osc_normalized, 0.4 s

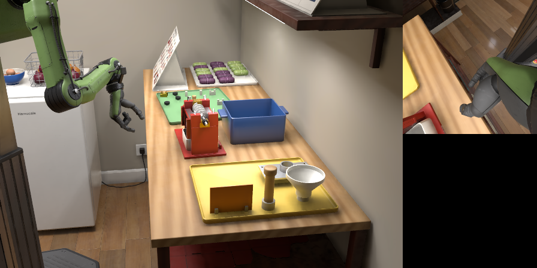R 250 -378 131, 39 -62 -68, -80 14 -58, 27, tips 15 18 124, 15 76 125, 6 44 74, -10 40 66. Base. Camera -960 -1343 763, 79 45 -40, 49 -87 -1

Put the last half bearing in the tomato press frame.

[-0.001, 0.004, -0.066, 0.020, 0.047, -0.011, 0.43, 0.000, 0.000, 0.000, 0.000, 0.000, 0.000, 0.000, 0.000, 0.000, 0.000, 0.000, 0.000, 0.000, 0.000, 0.000]
